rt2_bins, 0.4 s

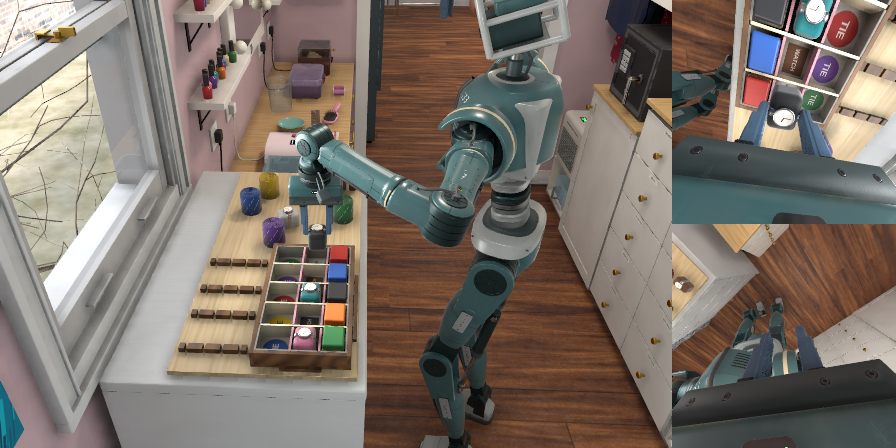R 290 -250 425, 1 0 -100, -1 -100 0, 30. L 296 501 135, 0 -1 -100, 88 47 0, 39. Base. Camera -217 1388 843, 39 -73 -56, -89 -47 0

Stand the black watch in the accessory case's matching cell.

0 128 128 128 128 128 128 184 99 195 129 129 127 122 175 128 128 128
